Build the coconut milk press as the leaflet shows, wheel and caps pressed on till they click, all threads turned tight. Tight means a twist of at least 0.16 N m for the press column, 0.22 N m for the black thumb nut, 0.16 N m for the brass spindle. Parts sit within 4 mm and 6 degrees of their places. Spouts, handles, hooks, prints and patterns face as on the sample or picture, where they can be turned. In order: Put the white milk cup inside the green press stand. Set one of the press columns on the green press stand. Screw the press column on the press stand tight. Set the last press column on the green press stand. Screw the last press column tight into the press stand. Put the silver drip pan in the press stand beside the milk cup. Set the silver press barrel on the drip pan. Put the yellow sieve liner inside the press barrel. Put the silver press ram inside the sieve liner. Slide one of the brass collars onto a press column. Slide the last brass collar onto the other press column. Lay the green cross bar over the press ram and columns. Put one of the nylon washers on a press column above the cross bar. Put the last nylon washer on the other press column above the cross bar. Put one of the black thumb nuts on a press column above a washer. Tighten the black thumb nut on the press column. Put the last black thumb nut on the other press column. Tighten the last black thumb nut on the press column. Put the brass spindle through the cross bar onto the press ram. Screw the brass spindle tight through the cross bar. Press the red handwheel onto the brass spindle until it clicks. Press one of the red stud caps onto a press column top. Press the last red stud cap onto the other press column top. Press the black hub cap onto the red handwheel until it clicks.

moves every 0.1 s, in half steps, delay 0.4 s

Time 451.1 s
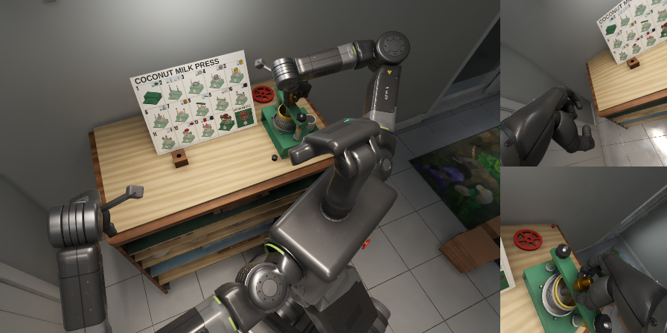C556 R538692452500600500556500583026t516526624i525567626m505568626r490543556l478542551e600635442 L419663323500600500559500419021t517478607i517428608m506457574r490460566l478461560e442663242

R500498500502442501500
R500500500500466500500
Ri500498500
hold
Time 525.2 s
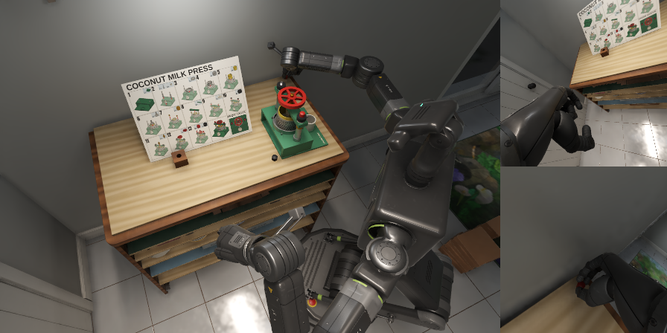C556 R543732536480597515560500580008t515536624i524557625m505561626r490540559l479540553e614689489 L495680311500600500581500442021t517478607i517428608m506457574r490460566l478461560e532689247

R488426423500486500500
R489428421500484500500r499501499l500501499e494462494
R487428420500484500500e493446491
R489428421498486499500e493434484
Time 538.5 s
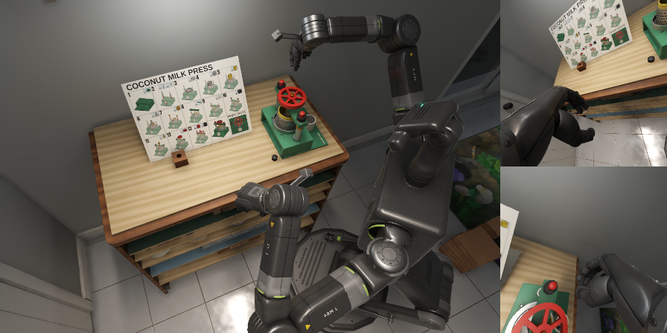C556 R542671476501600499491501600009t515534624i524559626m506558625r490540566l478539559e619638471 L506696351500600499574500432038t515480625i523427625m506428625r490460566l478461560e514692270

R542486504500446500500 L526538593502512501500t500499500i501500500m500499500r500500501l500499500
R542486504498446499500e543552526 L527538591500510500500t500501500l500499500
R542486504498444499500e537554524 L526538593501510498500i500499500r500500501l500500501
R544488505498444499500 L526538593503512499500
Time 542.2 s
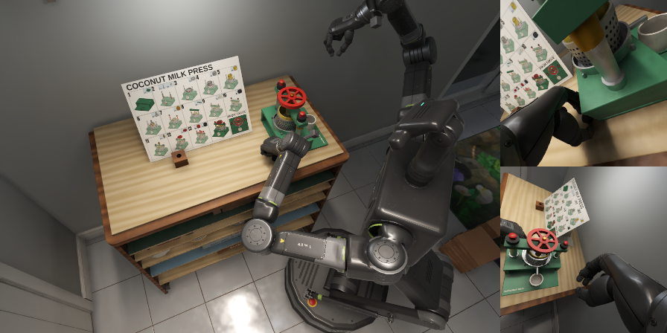C556 R575661480503600499404503527008t515535624i523558626m506558625r490540566l478539559e652666486 L526736421500600499555499416033t515477624i524429625m506429625r490460566l479461560e509709330

L503500499
L503500499i500504500m500504500
Lt500496500i500504500m500504500
Lt500496500i500504500m500504500
Li500504500m500504500
Lt500496500i500504500m500504500
Lt500496500i500504500m500505500
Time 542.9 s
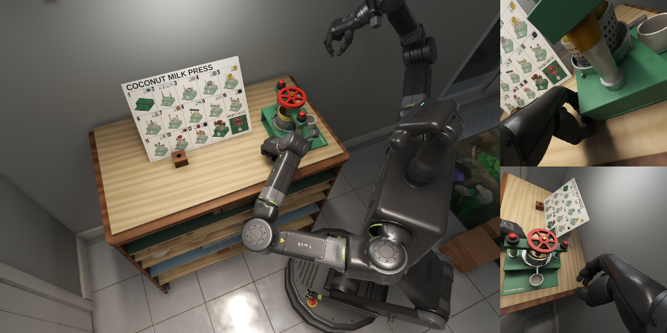C556 R575661480503600499404503527008t515535624i523558626m506558625r490540566l478539559e652666486 L526736422500600499555499416025t515473624i524433625m506433625r490460566l479461560e510709330

Lt500501500i500505500m501500500
Lt500496499i500501500m500501499
Lt501489497i499503499m500504498r500500497l500500498
Lt502483495i499504498m499507497l501500497
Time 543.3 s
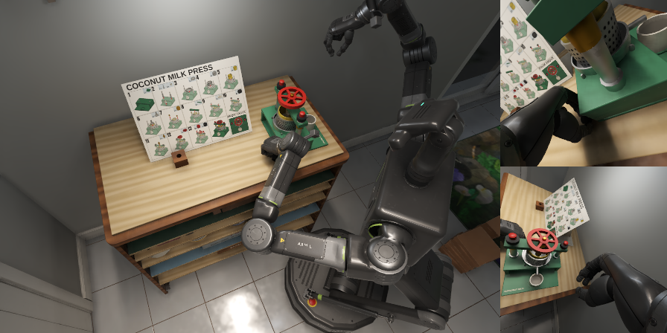C556 R575661480503600499404503527008t515535624i523558626m506558625r490540566l478539559e652666486 L526736422500600499555499416018t515470624i524437625m506437625r490460566l479461560e510709330

L499496497t501488496m500505498r500500497
L499492497t501488497i499507498m500507498r500500497l501499497
L501482498r500500497
L502472497r500500497l500500498
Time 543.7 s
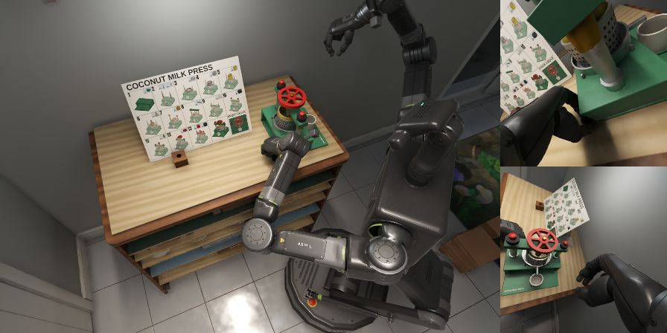C556 R575661480503600499404503527008t515535624i523558626m506558625r490540566l478539559e652666486 L526736422500600499555499416015t515468624i524439626m506438625r490460565l478461559e510709330

L502450497502502501500t501487496r500500497l500500498
L501426498m499507497l500500498
L501408498500504500500r500499497l500499498
L501396498500506500500t501486496l500499498e497434517
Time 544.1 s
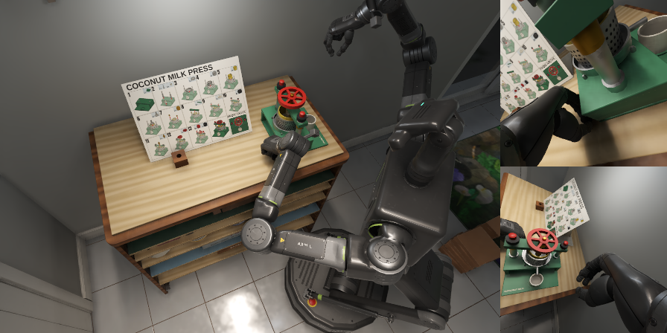C556 R575661480503600499404503527008t515535624i523558626m506558625r490540566l478539559e652666486 L526734422500600499555499416014t515468624i524439625m507438625r490460561l479460555e509707331

L501392498500508500500i499507497l500499498
L502392497500508500500t501486495r500499498e501422510
L503402499500508500500l500499499e504418505
L504410505500508500500t501485495m500507497r499499499e508430510
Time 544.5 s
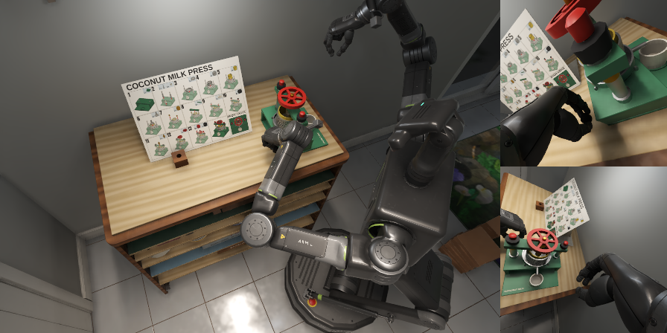C556 R575661480503600499404503527008t515535624i523558626m506558625r490540566l478539559e652666486 L526720422500600500553500415013t515467624i524439625m506439625r490460559l479460553e509701333

L506422513500506500500i498507498m500508497r499498499e514446523
L509434520502506501500i498508498e517458529
L512440526502506501500t501485495e522458534
L515450533t501484495
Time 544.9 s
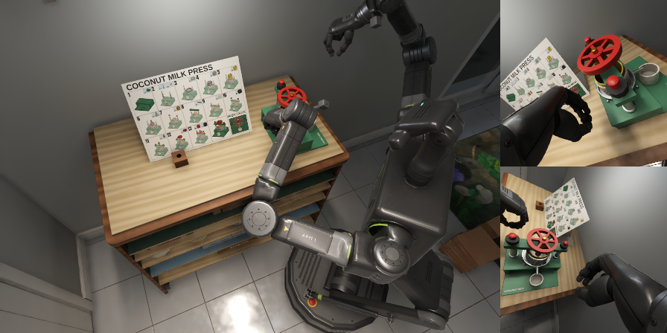C556 R575661480503600499404503527008t515535624i523558626m506558625r490540566l478539559e652666486 L526698422500600500548500412013t515467624i524439625m506439625r490458556l478459551e509684335

L517460541500504500500
L521472547500506500500
Re500500500 L527480560502506501500e536458540
L531486572502504501500e546442537
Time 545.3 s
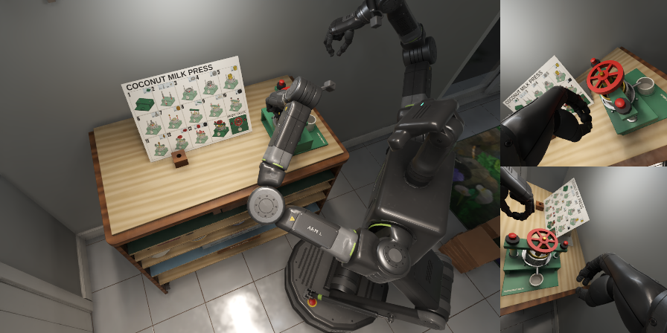C556 R575661480503600499404503527008t515535624i523558626m506558625r490540566l478539559e652666486 L528682427500600500543500410013t515467624i524439625m506439625r490457556l478458551e514672342

L529492571e552440541
L526498562503502499500e547458535
L516506540e531476523
L508508519e516486512
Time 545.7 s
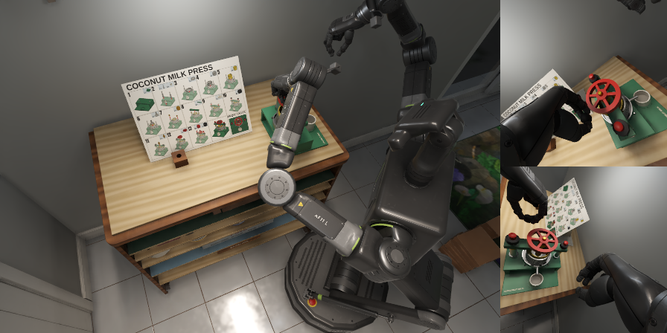C556 R574661480503600499404503527008t515535624i523558626m506558625r490540566l478539559e652666486 L533677438500600500540500408013t515467624i524439625m506439625r490457556l478458551e519666349

hold
L502500497
L500500496
hold
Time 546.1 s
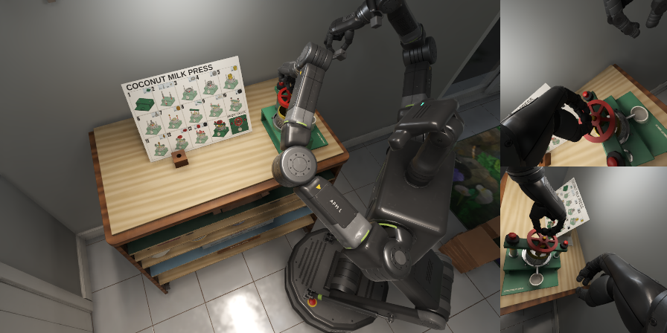C556 R575661481503600499404503528008t515535624i523558626m506558625r490540566l478539559e651666486 L538677451500600500539500408013t515467624i524439625m506439625r490457556l478458551e529657356

hold
hold
hold
hold
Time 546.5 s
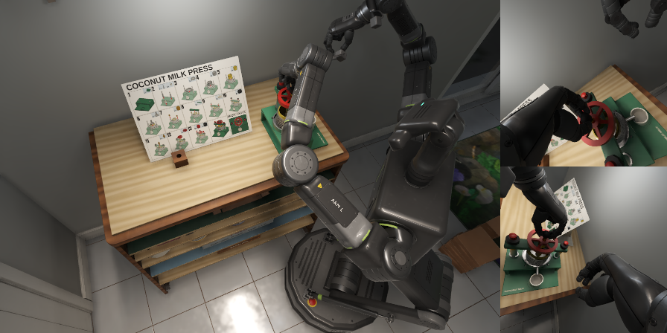C556 R575661480503600499404503527008t515535624i523558626m506558625r490540566l478539559e652665486 L538678452500600501539500408013t515467624i524439625m506439625r490457556l478458551e529656356

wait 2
L502504497
L502508497e501496498
L502510497e502492497
L500510496e501494498
L500512496e501494498
L502510497t500485495i499509497e502492497
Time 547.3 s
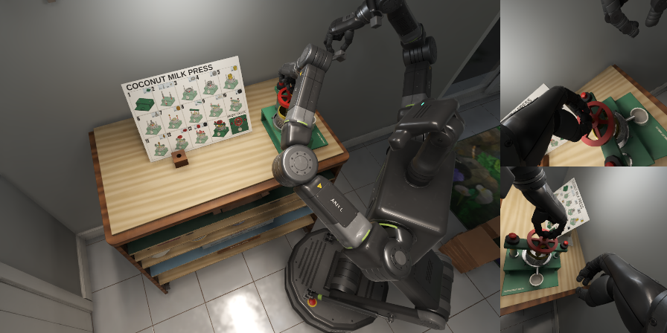C556 R575661480503600499404503527008t515535624i523558626m506558625r490540566l478539559e652665486 L538679452500600500539500408013t515467624i524439625m506439625r490457556l478458551e529656356

L502508497e503494499
L502510497e504492498
L499504497e505490499
L500502496e504492500
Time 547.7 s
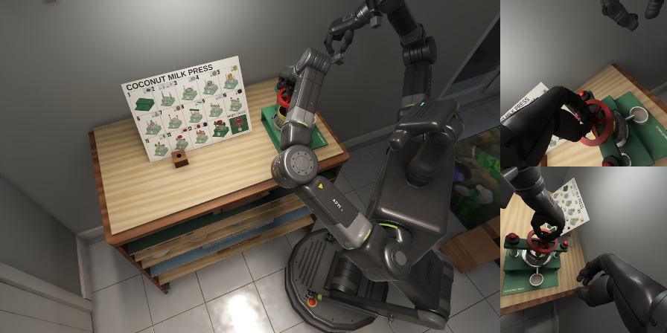C556 R575661480503600499404503527008t515535624i523558626m506558625r490540566l478539559e652665486 L538681452500600501539501408013t515467624i524439625m506439625r490457556l478458551e529654354

Le503496499
hold
hold
hold
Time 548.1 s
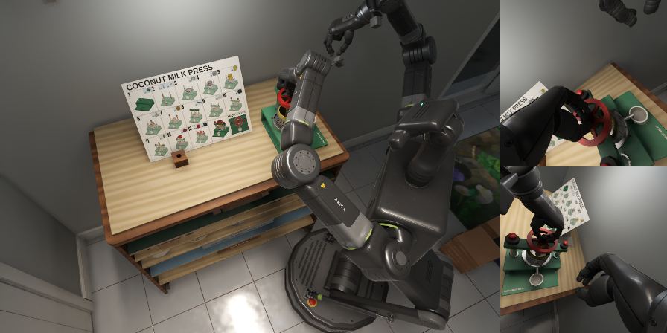C556 R575661480503600499404503527008t515535624i523558626m506558625r490540566l478539559e651665486 L538683452500600501539501408013t515467624i524440625m506439625r490457556l478458551e529653353

hold
Lt501492498i499504499m500504498
L499498497t500501500i500501500m500501500e508490502
Li500499500m500499500
Lt500501500i500498500m500498500
Lt500501500i500498500m500498500
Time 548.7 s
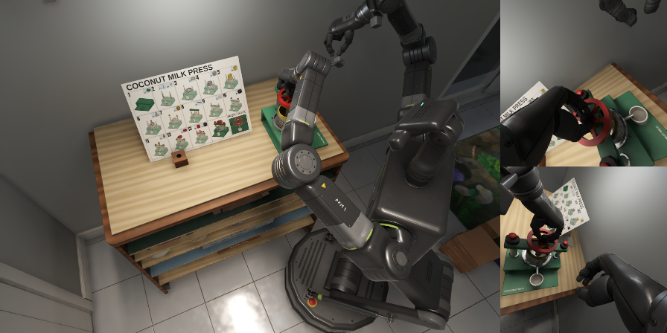C556 R575661480503600499404503527008t515535624i523558626m506558625r490540566l478539559e651665486 L538683452500600501539501408013t515467624i524440625m506438625r490457556l478458551e529652353

L500498496t500502500i500497500m500497500
L500494496t500506500i500494500m500495500r500502504l501502502
L502488497t500505500i499494500l500501503e511486502
L501478498i499496500r500502507l501502506
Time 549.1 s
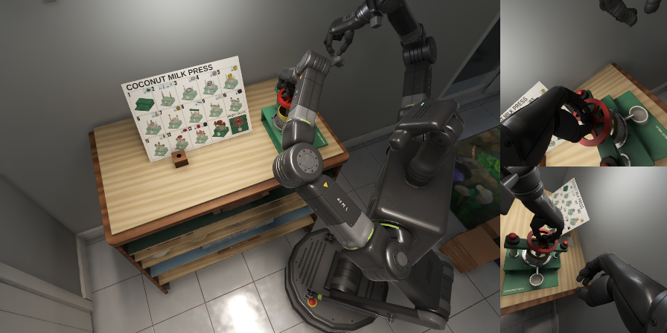C556 R575661480503600499404503527008t515535624i523558626m506558625r490540566l478539559e651665486 L538683452500600501539501408017t515469624i525438625m506437625r490457556l478458551e530651353

L499472502r500500504l500501504
L497476505r500500504
L497486505499500502500l500500502
L499494502r500500502
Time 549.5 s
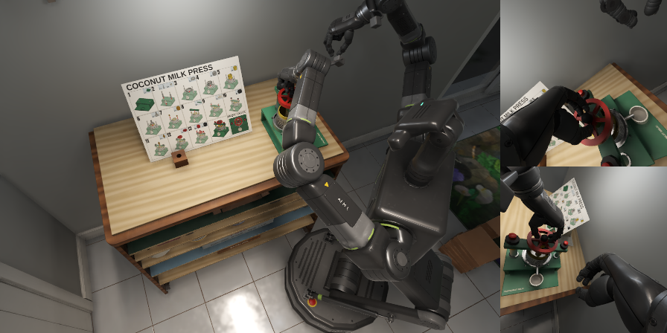C556 R575661480503600499404503527008t515535624i523558626m506558625r490540566l478539559e651665486 L538681452500600501539500408028t515474624i524431625m506432625r490459560l478460554e531649353

Lr500500502
L499496497500500500500l501500501
Lr500501501
Lr500501501l501500501
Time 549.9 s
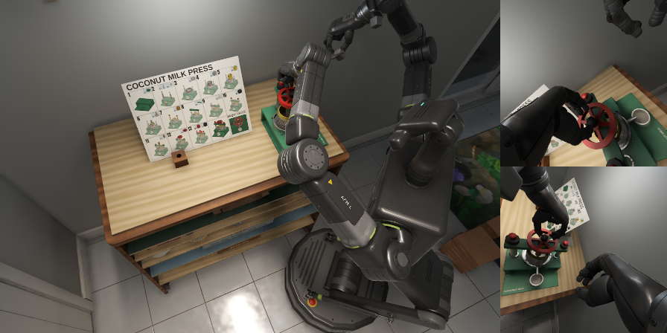C556 R575661480503600499404503527008t515535624i523558626m506558625r490540566l478539559e651665486 L538678453500600500539500408028t515475624i524431625m506432625r490459564l478460557e533648354

Lt500498500i500503500m500503500l500501501
Lt500496500i500505500m500505500
Lt500496500i500505500
Lt500496500i500505500m500505500
Lt500496500i500505500m500505500
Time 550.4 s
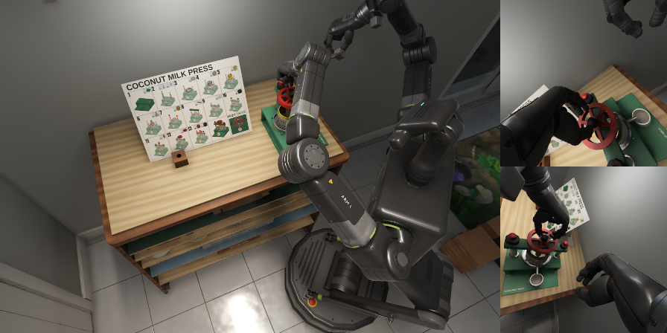C556 R575661480503600499404503527008t515535624i523558626m506558625r490540566l478539559e651665486 L537678453500600500539500408028t515475624i524431625m506432625r490460566l479460559e533648355

Li500505500m500505500
Lt500496500i500506500m500505500
Lt500496500i500506500m500505500
Lt500496500i500506500m500505500
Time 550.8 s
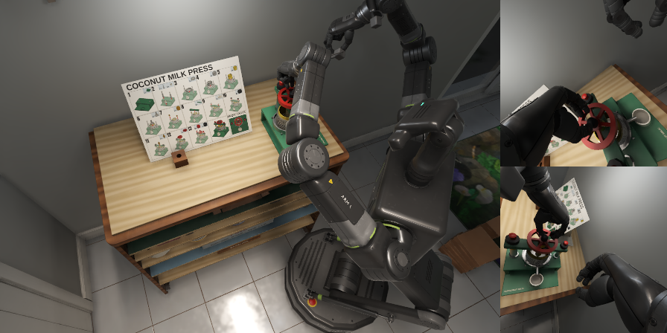C556 R575661480503600499404503527008t515535624i523558626m506558625r490540566l478539559e651665486 L537678453500600500539500408018t515470624i524437626m506437625r490460566l478461560e533648355

Lt500496500i500506500m500505500
Lt500496500m500505500
L502504497t500496500
L502510497t500496500
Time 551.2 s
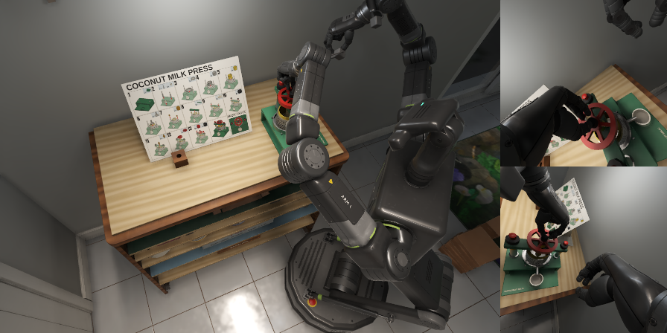C556 R575661480503600499404503527008t515535624i523558626m506558625r490540566l478539559e651665486 L537678453500600500539500408005t515465624i524445626m506444626r490460566l478461560e533648355

L499512497t500496500
L499514497t500496499i499503499m500502499
L499520497t501493497i499505498m500504498r500500498l501499498
L500526500r500500497
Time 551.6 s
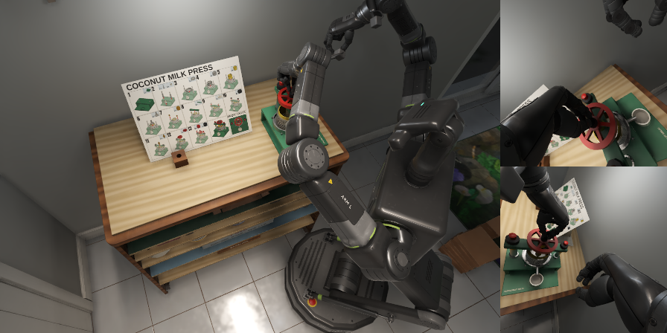C556 R575661480503600499404503527008t515535624i523558626m506558625r490540566l478539559e651665486 L538679453500600500539500408000t515462624i524449626m506449626r490460566l478461560e533648355

L499530502l501500497
L499534502r500500497l500500498
L499536502r500499498l500500498
L499538502
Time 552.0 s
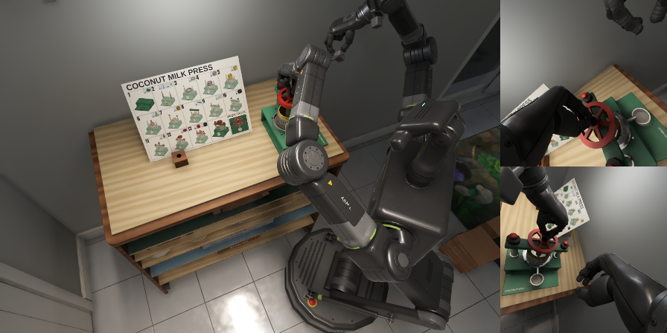C556 R575661480503600499404503527008t515535624i523558626m506558625r490540566l478539559e652665486 L538679453499600501539501408000t515461624i524451625m506452624r490460564l479461558e532649354

hold
L498540503
hold
hold
hold
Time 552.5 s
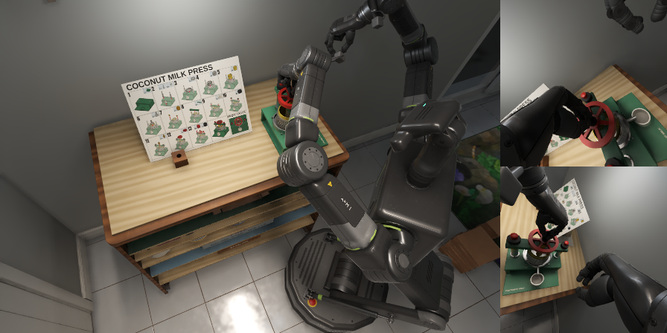C556 R575661480502600499404503527008t515535624i523558626m506558625r490540566l478539559e652666486 L538679453499600501539501408000t515461624i524450625m506452624r490459562l479461556e532649354

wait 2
L501530503t500497499i499500500m500497501r500500499l500499500
L501518503t500510501i501487502m501484503r500500501l500500501
L498494503t500525501i502472501m501472502r500500502l500500503
L499468502t500529501i502471501m500468502l500500503e519480504
L498456492t500526500i499479499m500477500r500500502e522466495
L499460478t500512499i498488498m500488499r500500502e511472486
L491472457500498500500t500504500r500500502e491482469
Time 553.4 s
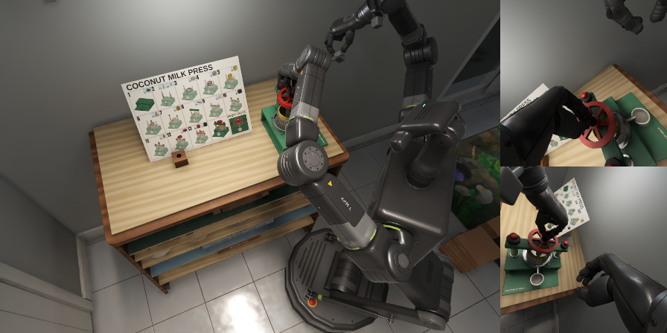C556 R575661480503600499404503527008t515535624i523558626m506558625r490540566l478539559e652666486 L538679453500600500539500408003t515463623i524445626m506445625r490459562l478460556e533650355

L484480437500494500500l501501501e475484448
L477486418500490500500t500499500i500499500r500501501e463490433
L472486406500488500500e461492421
L472488399498488499500e466492417
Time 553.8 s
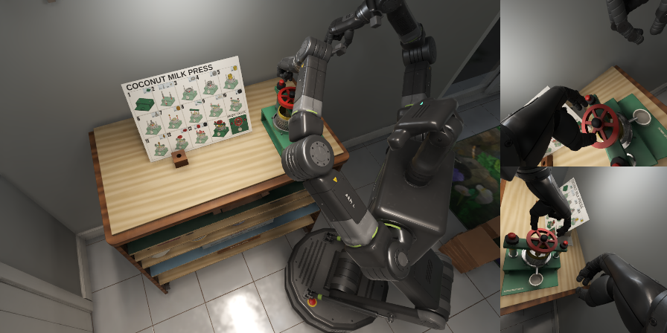C556 R575661481503600499404503528008t515535624i523558626m506558625r490540566l478539559e651665486 L537673452499600500539500408058t515491624i524419626m506417626r490459564l478460559e535645353

L472490399498486499500e473492416
L472490399498486499500e479494415
L474490400498486499500e483496415
L472490399498486499500e486500415
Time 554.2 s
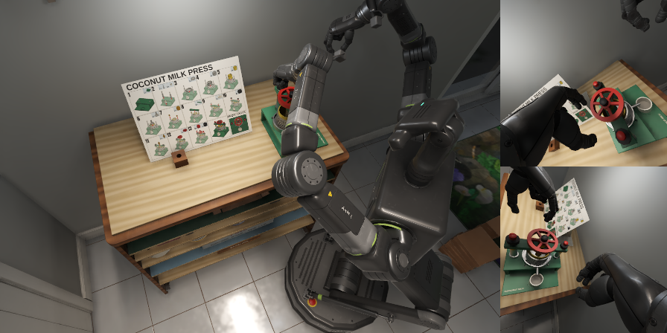C556 R574661480503600499404503527008t515535624i523558626m506558625r490540566l478539559e651665486 L531669433499600500546500411060t515491624i524416625m507416625r490460566l479461560e526641334

L473490402498488499500e491504418
L475492410498492499500e494508424
L480492425498494499500
L487492448
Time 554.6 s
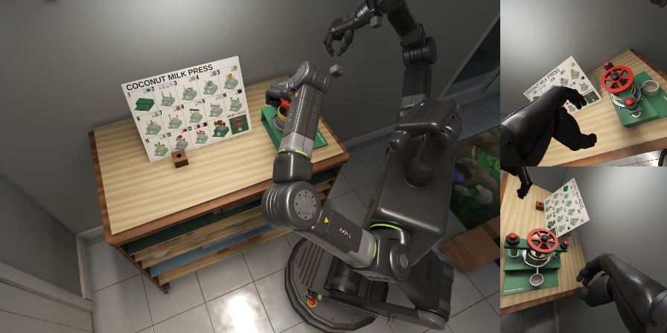C556 R575661480503600499404503527008t515535624i523558626m506558625r490540566l478539559e652666486 L526668415500600499554500416060t515491624i524416625m507416625r490460566l479461560e522641319

L492496467
hold
L499500495
hold
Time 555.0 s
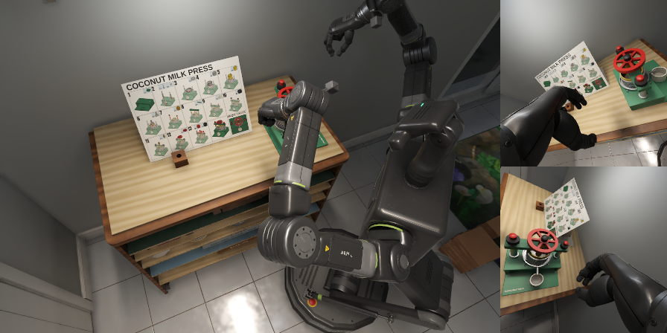C556 R575661480503600499404503527008t515535624i523558626m506558625r490540566l478539559e652666486 L520666394500600499560499420060t515491624i524416625m507416625r490460566l479461560e520643300

hold
hold
hold
hold
